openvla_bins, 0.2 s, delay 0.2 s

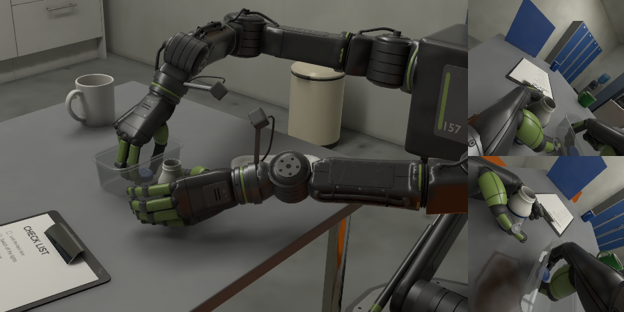R -161 29 1179, -10 86 50, -67 32 -67, 26, tips 15 26 124, 24 67 125, 6 66 125, -10 43 56, -22 42 51. L -128 46 1068, -76 -3 65, 63 -32 71, 76, tips 15 -1 124, 21 -92 125, 4 -92 125, -13 -93 122, -27 -92 108. Camera 562, 2 -90 -44

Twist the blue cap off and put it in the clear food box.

128 128 128 128 128 128 29 128 128 128 128 128 128 128 128 128 128 128 128 128 128 128 129 128 127 128 128 128 201 128 128 128 128 128 128 128 128 128 128 128 128 128 128 128
